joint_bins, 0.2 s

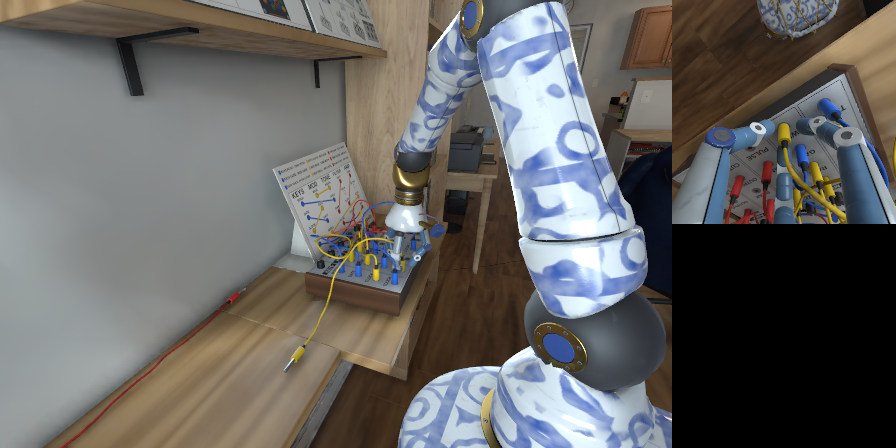R joints 27 20 -18 114 12 45 -87, 371 -270 80, 4 1 -100, 82 57 4, 28, tips 0 -21 146, 21 12 146, -18 11 146. Torso joints 524. Base. Camera 120 356 459, 53 -76 -39, -83 -56 -4

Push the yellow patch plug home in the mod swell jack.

153 120 138 134 158 129 91 52 128 128 128 127 128 129 127 128 129 128 128 128 128
